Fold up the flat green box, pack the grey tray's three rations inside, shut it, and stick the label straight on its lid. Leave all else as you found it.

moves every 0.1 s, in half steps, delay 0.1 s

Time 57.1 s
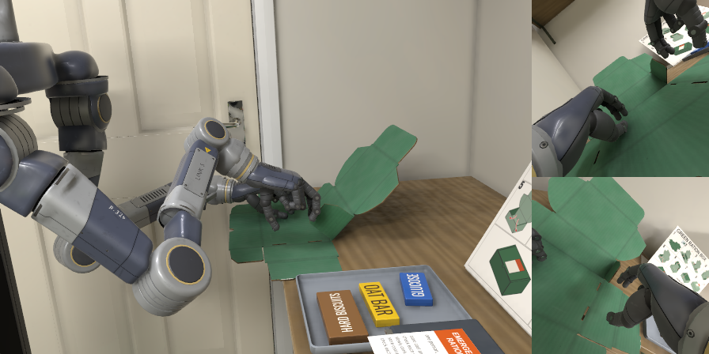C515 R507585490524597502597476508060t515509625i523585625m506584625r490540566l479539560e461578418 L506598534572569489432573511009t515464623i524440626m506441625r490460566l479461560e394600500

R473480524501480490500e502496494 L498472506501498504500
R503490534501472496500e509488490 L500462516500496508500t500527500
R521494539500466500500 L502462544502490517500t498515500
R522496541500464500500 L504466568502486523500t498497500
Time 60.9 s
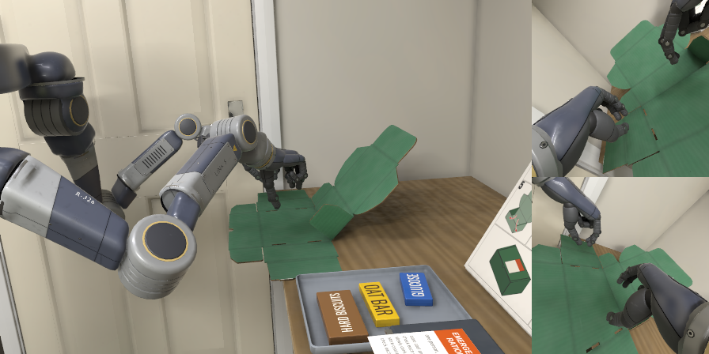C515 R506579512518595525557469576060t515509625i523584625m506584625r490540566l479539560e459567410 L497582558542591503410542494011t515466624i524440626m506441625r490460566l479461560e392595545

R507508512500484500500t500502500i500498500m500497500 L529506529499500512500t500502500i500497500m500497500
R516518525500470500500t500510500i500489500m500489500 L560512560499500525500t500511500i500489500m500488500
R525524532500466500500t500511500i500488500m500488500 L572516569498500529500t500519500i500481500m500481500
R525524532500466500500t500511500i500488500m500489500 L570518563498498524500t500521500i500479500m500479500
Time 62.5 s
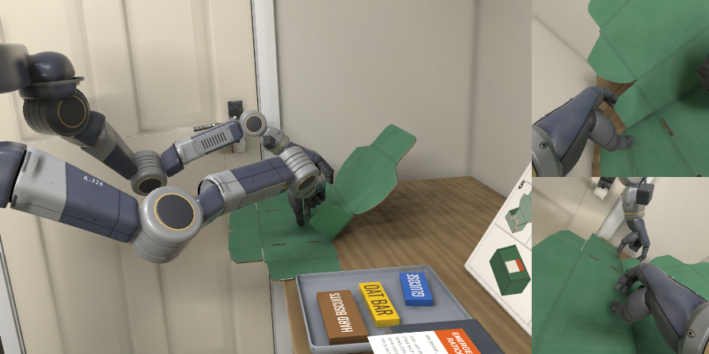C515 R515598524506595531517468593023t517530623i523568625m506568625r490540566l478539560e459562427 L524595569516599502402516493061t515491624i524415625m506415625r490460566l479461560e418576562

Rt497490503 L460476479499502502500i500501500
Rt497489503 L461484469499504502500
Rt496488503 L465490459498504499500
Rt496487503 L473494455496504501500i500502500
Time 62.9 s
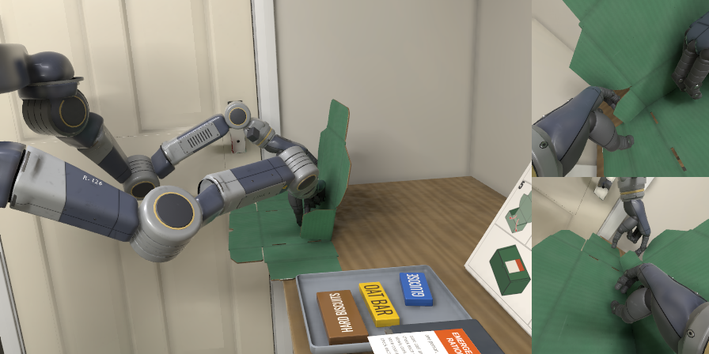C515 R515598524506595531517469593023t517530623i523568625m506568625r490540566l478539560e459562427 L515589564516599501401516494061t515491624i523414625m506415625r490460566l479461560e413579562

Rt496486503 L480500451494506500500
Rt496486503 L489508447492506500500i501502500e492512490
Rt496486502 L500516448487504501500
Rt496485502 L509522453485504502500
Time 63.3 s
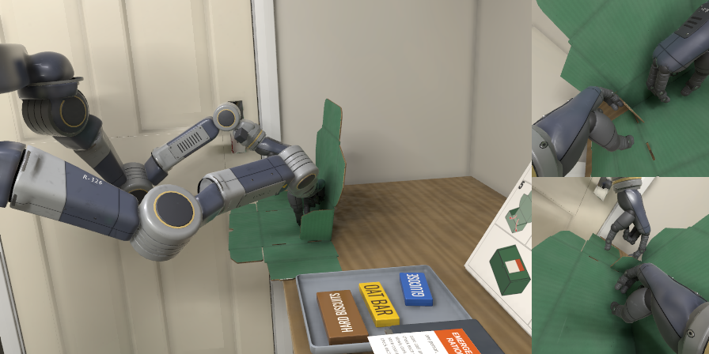C515 R515597525506595531517469593025t516529624i523568625m506568625r490540566l478539560e459561428 L510590552517599495401516496060t515491624i523416625m506415625r490460566l479461560e410584558

Rt496484502 L521526460487504501500i501500500
Rt496484502 L529530469492504500500
Rt496483502 L524524482496502501500
L515514492i501499500
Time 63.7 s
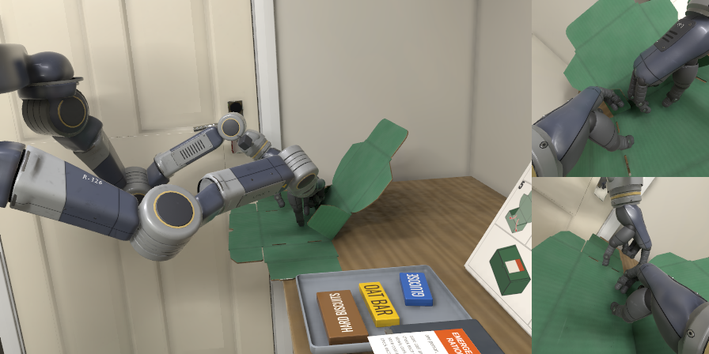C515 R515597525506595531517469593025t515528624i523568625m506568625r490540566l478539560e459561428 L514595543516598487401516498060t515491624i524417625m506415625r490460566l479461560e412585556

Rt496482502 L511508499
Rt496481502 Li500498500
L492492508i500498500
Rt496480502 L478480519502500499500
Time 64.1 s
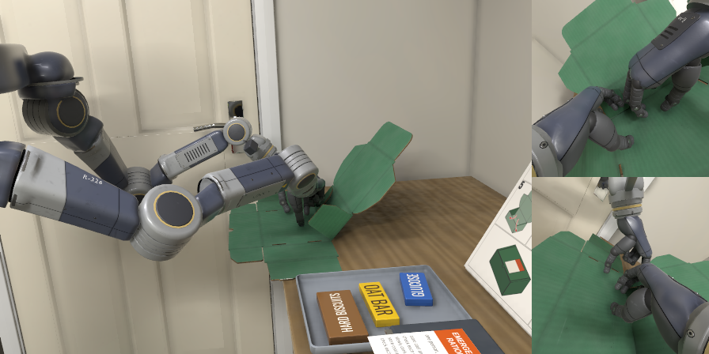C515 R515597525506595531517468593026t515528624i523568625m506568625r490540566l478539560e459561428 L516597542516598487401516498060t515491624i525417625m506415625r490460566l479461560e413585555

R497540495 L474474528506498500500
Rt496480501 L477474533508498500500
Rt496480501 L487476540512496501500i499499500
Rt496479501 L497482543514496502500
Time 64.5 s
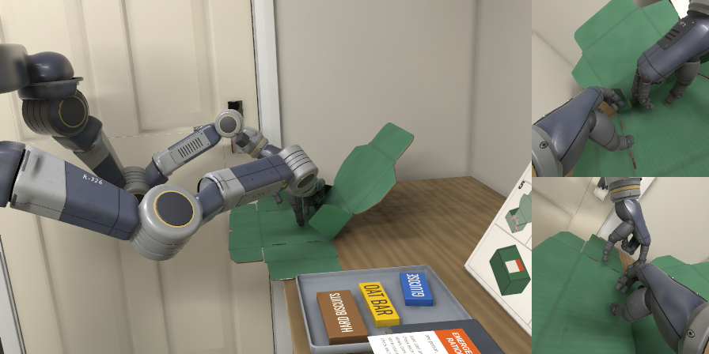C515 R515597525506595531517468593027t515527624i523568625m506568625r490540566l478539560e459561428 L511591548517598491401516497061t515491624i524416625m506415625r490460566l479461560e410585557

L504488545512496501500e502482521
L504492545508496500500i500501500
Rt496479501 L479486532504496493500
L446476514502496484500
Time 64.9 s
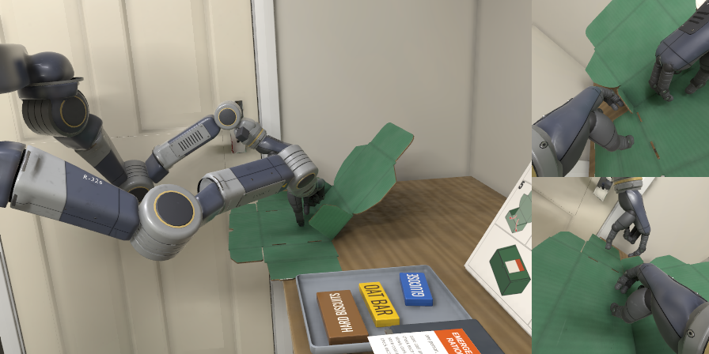C515 R515597525506595531517468593027t515526624i523568625m506568625r490540566l478539560e459561428 L511588558516599500401516496061t515491624i523415625m506415625r490460566l479461560e410581561

L419468501501496480500
L414468495501498480500
R498540493 L445480495501498488500
hold
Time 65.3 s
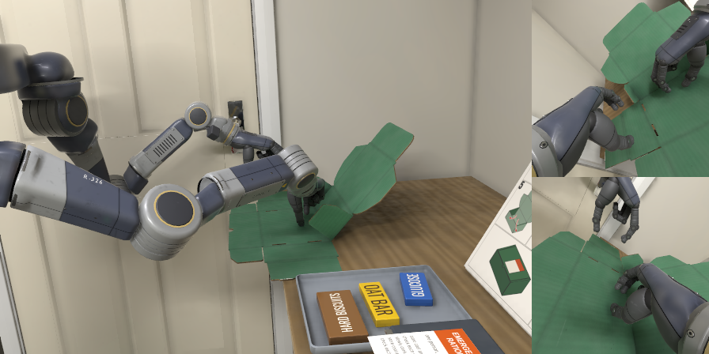C515 R515597526506595531517468593027t515526624i523568625m506568625r490540566l478539560e459561428 L496582559530595502405530493061t515491624i524416625m506415625r490460566l479461560e397590554

Rt497479502 L502502499
hold
hold
hold
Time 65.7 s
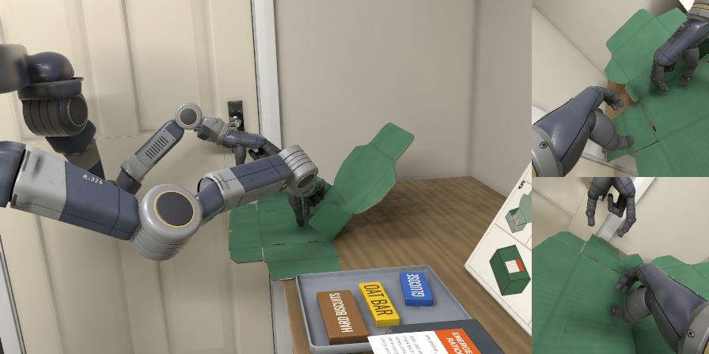C515 R515597526506595531517468593027t515526624i523568625m506568625r490540566l478539560e459561428 L493581559531595502405531493061t515491624i524416625m506415625r490460566l479461560e395591552

L502502501
L504504501
Rt497479501
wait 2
L468508479502502486500t500509500i500491500m500492500
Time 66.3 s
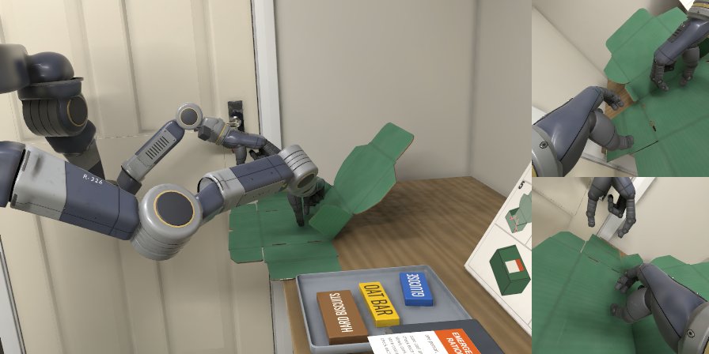C515 R515597526506595531517468593027t515526624i523568625m506568625r490540566l478539560e459561428 L494581559531595502405531493061t515491624i524416625m506415625r490460566l479461560e396591552

L439516458501502473500t500517500i500483500m500483500e426560374
L439516457502500471500t500519498i500484499m500480500e437552342
L453512467501500475500i500491499m500487500
L462516473500500477500i500494499
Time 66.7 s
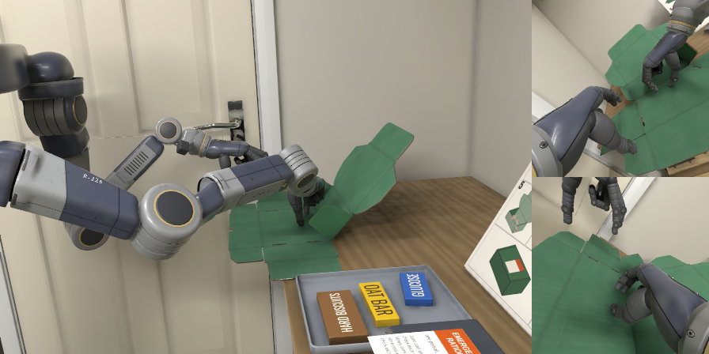C515 R515597526506595531517468593028t515526624i523568625m506568625r490540566l478539560e459561428 L484583552545589503411546494092t515507624i524400625m506399625r490460566l479461560e385601529

L465526482501500473500e519486308
L468540489502500471500e519466331
L475552493503500472500e507464384
L488554499502500476500e496474432
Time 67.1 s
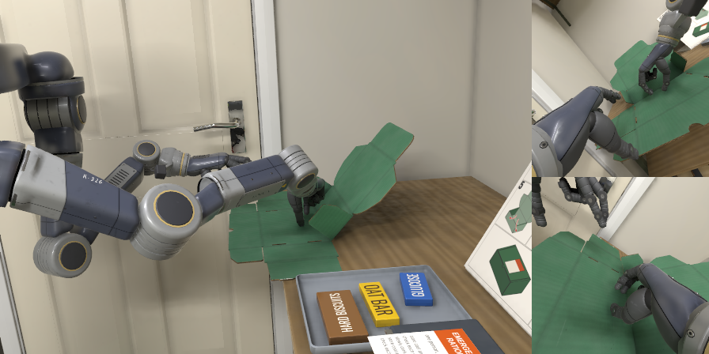C515 R515597526506595531517468593027t515526624i523568625m506568625r490540566l478539560e459561428 L477588548563578504423563494096t515512623i524394624m506394625r490460566l479461560e388598490

L496538501502500486500e493488473
L499516502e498496493
Rt498480502
hold
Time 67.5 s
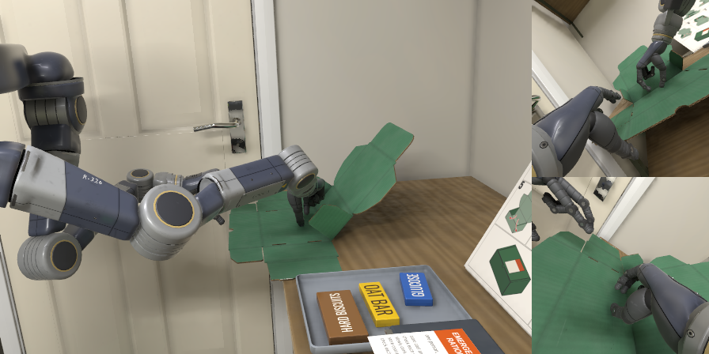C515 R515597526506595531517468593027t515526623i523568625m506568625r490540566l478539560e459561428 L475595548572569505431572495096t515512623i524394624m506394625r490460566l479461560e387595480

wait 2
Rt497479502
hold
L518500503
L542500505
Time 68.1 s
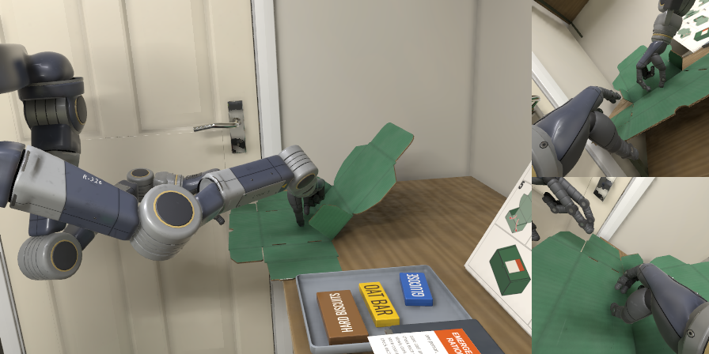C515 R515597525506595531517468593027t515527624i523568625m506568625r490540566l478539560e459561428 L475595548572569505431572495096t515512623i524394624m506394625r490460566l479461560e387595481

Rt497478502 L548488507499500504500
L538466506497500510500
Rt498478502 L534452505495500517500
L538452504491500526500
